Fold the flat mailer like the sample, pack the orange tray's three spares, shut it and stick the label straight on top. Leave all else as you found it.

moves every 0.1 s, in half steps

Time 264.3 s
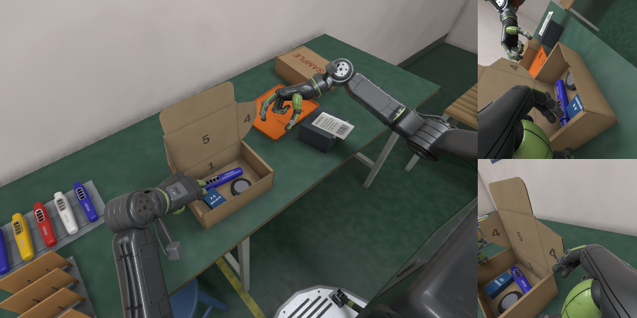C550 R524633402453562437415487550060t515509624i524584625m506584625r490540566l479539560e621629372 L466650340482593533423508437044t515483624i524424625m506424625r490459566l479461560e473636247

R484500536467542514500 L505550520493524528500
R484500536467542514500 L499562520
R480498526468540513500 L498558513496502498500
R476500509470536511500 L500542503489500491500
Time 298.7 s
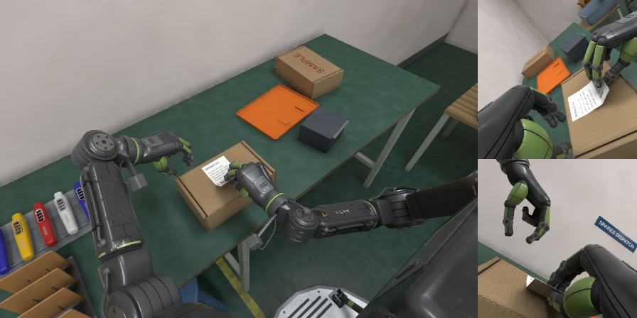C550 R492644356447564556464423553000t515540623i523552625m506553624r490543557l478541552e599653337 L463636360514598516428521434027t515475624i524432626m506432626r490460566l478461560e464613273

L595534562479514522500
L584538553482514522500
R501498499 L562544538486510518500
L543542526491508514500
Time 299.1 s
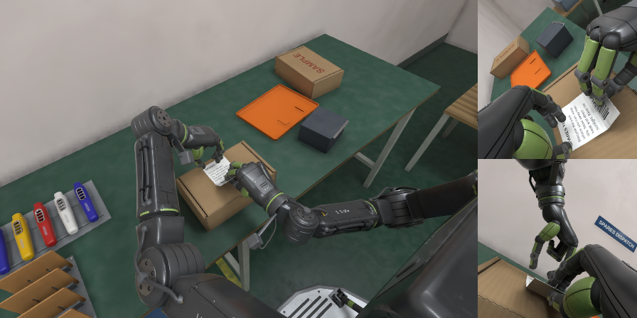C550 R492644357447564556464423553000t515540623i523552625m506553624r490543557l478541552e599653337 L478646370501600502421502439027t515475624i524432626m506432626r490460566l478461560e472612286

L525534512494504508500
L513524505
L506514500
L501510499m500499500
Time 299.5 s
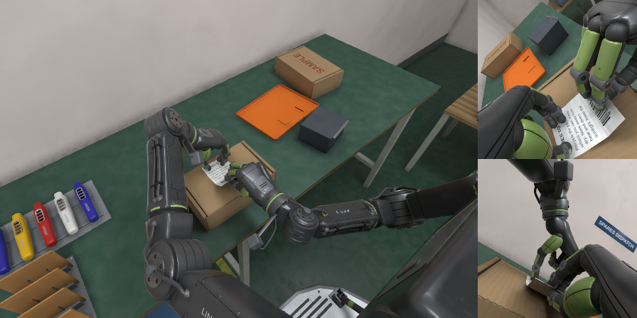C550 R492643356447564556464423553000t515540623i523552625m506553624r490543557l478541552e599653337 L481649371498600501420499440026t515475624i524434625m506433625r490460566l478461560e474613288

Li500497500
Lm500498500
hold
Li500497501m500498501
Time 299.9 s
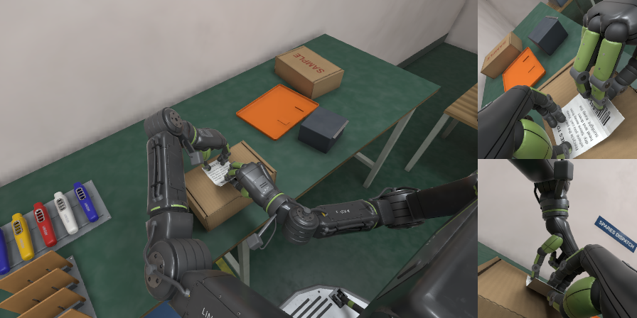C550 R492644356447564556464423553000t515540623i523552625m506553624r490543557l478541552e599653337 L481649371498600501420499440026t515475624i524433625m506432625r490460566l478461560e474613288

Rt500503499i500499499 Li500497501
Rt500501500i500499500m500499500 Li500496501
Rt500499500i500501500m500501500
Rt500497500i500503500m500504500 Lm500498501
Rt500495500i500506500m500506500 Lm500497501
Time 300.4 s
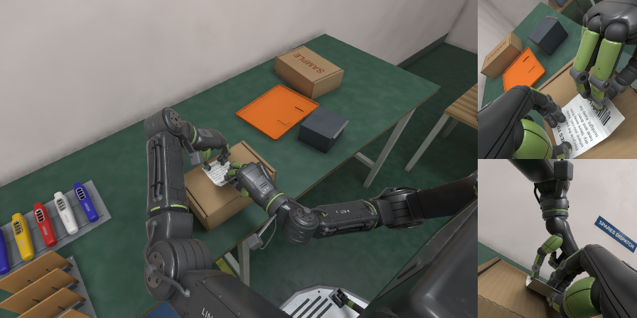C550 R492644356447564556464423553000t515539623i523553625m506554624r490543557l478541552e599653337 L481649371498600501420499440027t515475624i523433625m506432625r490460566l478461560e474613288

Rt500489501i500510501m500509501r500499502l500499502 Lt500500501i500495502
Rt500488501m500507501r500497504l501497503
Rt501489500i500506500m500505501r500497504l501497504 Lm501497502
Rt501493500r500498504l501498503 Lt500501500i501494501
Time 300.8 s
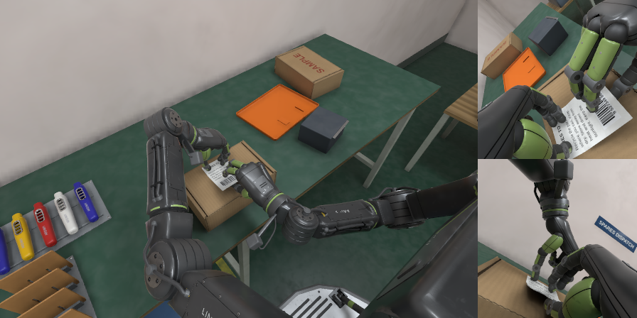C550 R492644357447564556464423553019t515529624i523563626m506563625r490541560l479539554e599653337 L481649371499600501420499440027t515474625i523433625m506431625r490460566l478461560e474613288

Rt501495500
Rt500497500r500500502l500500502 Lm500499501
Rt500499500r500500502
Rt500500501
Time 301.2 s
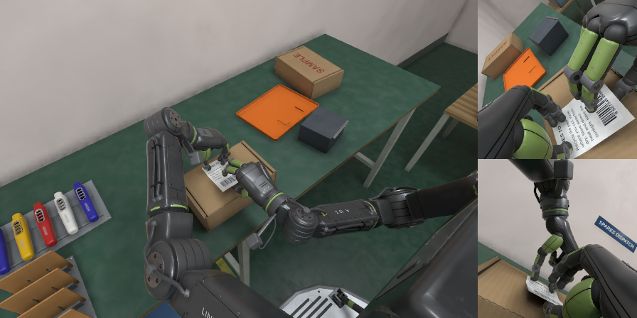C550 R492644357447564556464423553025t515524624i523564625m506564625r490540563l479538557e599653337 L481649372499600501420500440028t515475625i524432626m507431625r490460566l478461560e474613288

Rt500501500r500500502l500501501 Li501494501
Rt500504500
Rt500505500l500501501
Rr500501501
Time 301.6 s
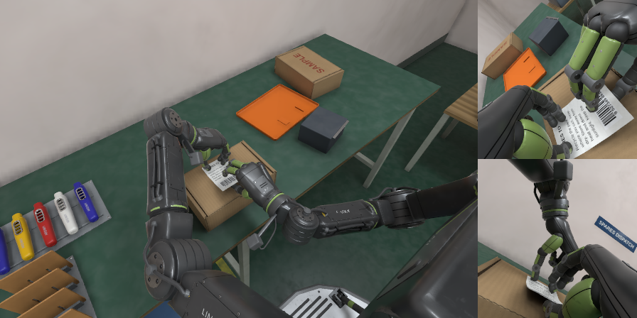C550 R492644356447564556464423553022t515527624i523564625m506564625r491540565l478539559e599653337 L481649372499600501420500440028t515475625i524432626m507431626r490460566l478461560e474613288

Lm499499501
R499500501
Lt499500499
hold
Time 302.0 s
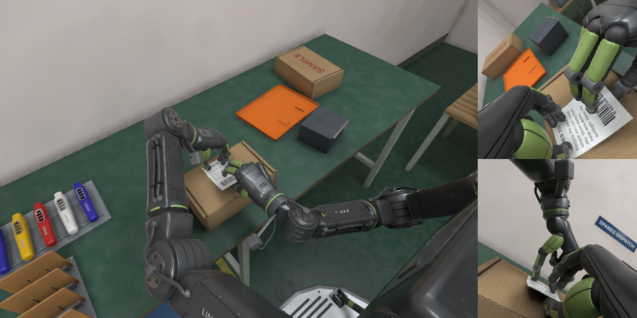C550 R492644357447564556464423553020t515529625i523564625m506564625r491540566l478539559e599653337 L481649372499600501420500440028t515475625i524431626m506432626r490460566l478461560e474613288

R503498500
Li500495500m500499500
R510496493
R523490481 Lt500500501
R539482481 Li500496501
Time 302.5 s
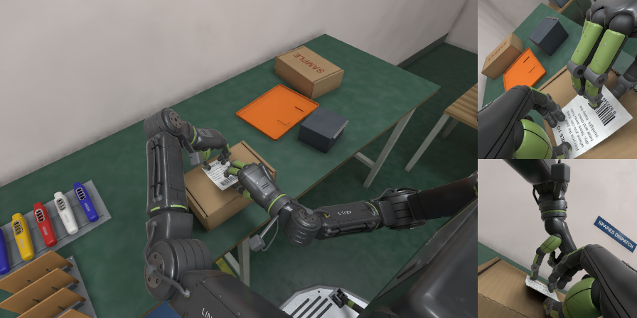C550 R493643356447564556464423553020t515529625i523564625m506564625r491540566l478539559e600654336 L481649372499600501420500440028t515475624i524431625m506431625r490460566l478461560e474613288

R553472492 Lt501495499i500501500m500502499r500500499l501500499
R569462510 Lt502487497i499507499m500507498r500500497l501500497
R584452526e564494534 Lt502482495i499509498m500509497
R571458527e554490535 Lt500505501i500501501m500498501r500500501l500500501
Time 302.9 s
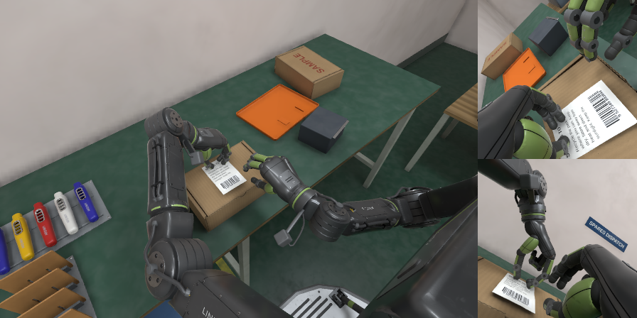C550 R509635356446564556464423553020t515529625i523564625m506564625r491540566l478539559e611654339 L481650372499600501420500440013t516464622i523433624m506437623r490460564l479461558e474613289

R535476514 Ll500500502
R507494502500500500500 Li501496502
Li501495501
hold
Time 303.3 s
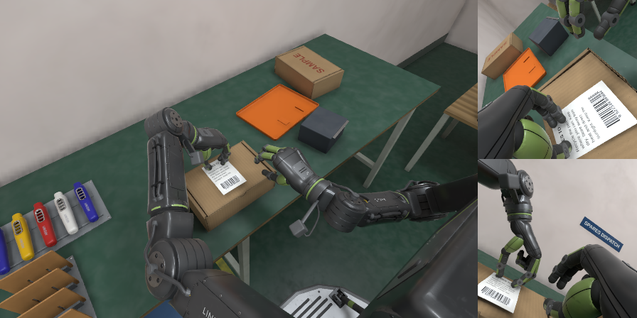C550 R513632358446564555464423553020t515529625i523564625m506564625r491540566l478539559e614653341 L481649372499600501420500440025t515474624i523434625m506432625r490460566l479461560e474613289

Lt500502501i501496501
L502506493i501496501m500499501
L512496478t499503501
L524488461i501496501
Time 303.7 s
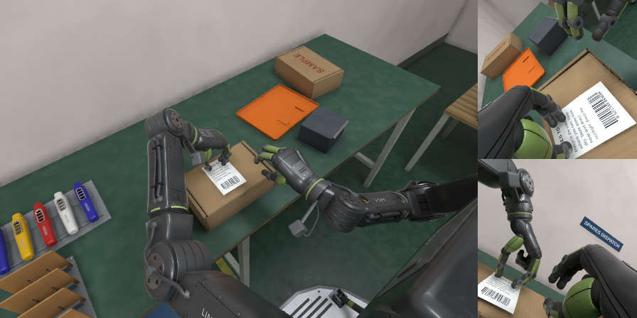C550 R513633358446564555464423553020t515529625i523564625m506564625r491540566l478539559e614653341 L482649370498600500420499440029t515475625i524431626m506431625r490460566l479461560e474614287

L527492459t500501500m501500500
L523504468t500499500i499501500m500501500
L514510482i499502499
L506506492
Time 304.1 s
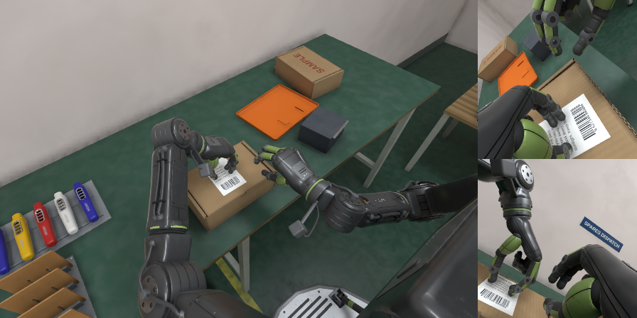C550 R513632358446563555464423553020t515529625i523564625m506564625r491540566l478539559e614653341 L486649364498600501420499440030t515476625i524430626m506431626r490460566l479461560e472618281

L508492490i500502500
L514482479i500501500
L523484468
L527496462
